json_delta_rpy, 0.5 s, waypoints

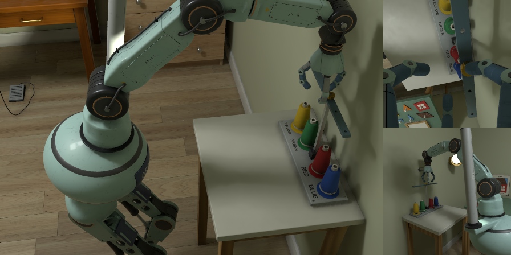R 556 142 303, 0 0 -100, 91 -41 0, 61, tips 0 -37 139, 34 18 139, -34 20 139. Base. Camera 405 -953 1198, -14 69 -71, 98 20 0

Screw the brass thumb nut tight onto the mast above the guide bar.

{"arm": {"position": {"x": -80.4, "y": -29.9, "z": 4.4}, "rotation": {"roll": 0.3, "pitch": 0.0, "yaw": 17.6}, "grip": 0.42, "thumb": {"thumb_x": 0.0, "thumb_y": -1.0, "thumb_z": 0.5}, "index": {"index_x": -1.2, "index_y": 0.1, "index_z": 0.1}, "middle": {"middle_x": 0.0, "middle_y": -0.3, "middle_z": 0.3}}}
